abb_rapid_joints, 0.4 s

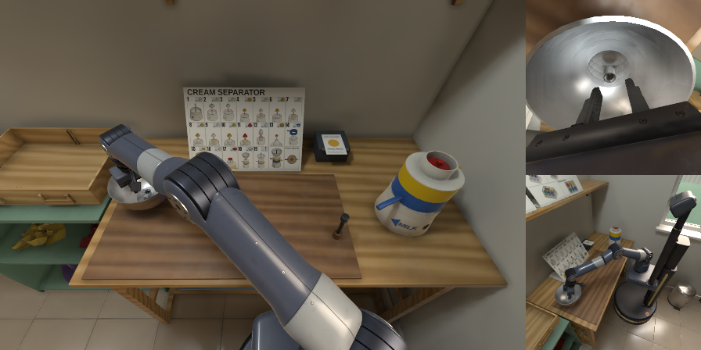R joints -51 69 29 -2 67 8, 518 547 76, 18 17 -97, -68 73 0, 40. Torso joints 436. Base. Head 0 48. Camera 20 156 680, 67 0 -74, 0 -100 0
MoveAbsJ [-50.6,68.8,29.5,-1.9,67.3,8.4], vmax, fine, tool0;
g_MoveTo 39.8;
Set_torso [436.3];
Set_base [0.0,0.0,0.0];
Set_head [0.2,47.9];

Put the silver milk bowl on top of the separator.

MoveAbsJ [-50.3,70.5,30.5,-1.9,64.6,8.2], vmax, fine, tool0;
Set_head [0.2,48.0];
